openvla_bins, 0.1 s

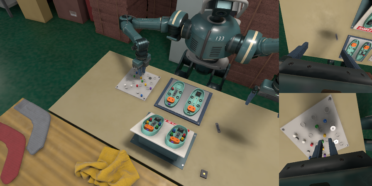R 15 -127 1177, 2 63 78, 69 -57 44, 20. L 492 59 756, 1 63 78, -86 -40 33, 110. Base. Camera 897, -1 -63 -77

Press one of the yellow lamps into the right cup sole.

128 129 129 128 128 128 47 128 128 128 128 128 128 255 128 128 128
